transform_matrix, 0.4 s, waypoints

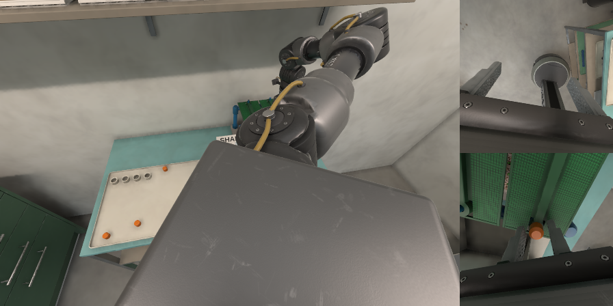R 84 -788 201, 0 0 -100, -50 -87 0, 36. L 529 330 391, 0 0 -100, 0 -100 0, 110. Base. Head -70 51. Camera 76 -74 758, 22 -59 -78, -94 -34 0
right matrix: 0.867 -0.498 -0.002 0.084 -0.498 -0.867 0.000 -0.788 -0.002 0.001 -1.000 0.201; gripper: 0.036
left matrix: 1.000 0.000 -0.001 0.529 0.000 -1.000 0.001 0.330 -0.001 -0.001 -1.000 0.391; gripper: 0.110
base: 0.000 0.000 0.000
head: -1.221 0.888

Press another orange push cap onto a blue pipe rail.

right matrix: 0.867 -0.498 -0.002 0.084 -0.498 -0.867 0.000 -0.785 -0.001 0.001 -1.000 0.220
left matrix: 1.000 0.000 -0.001 0.529 0.000 -1.000 -0.001 0.331 -0.001 0.001 -1.000 0.391
head: -1.220 0.888
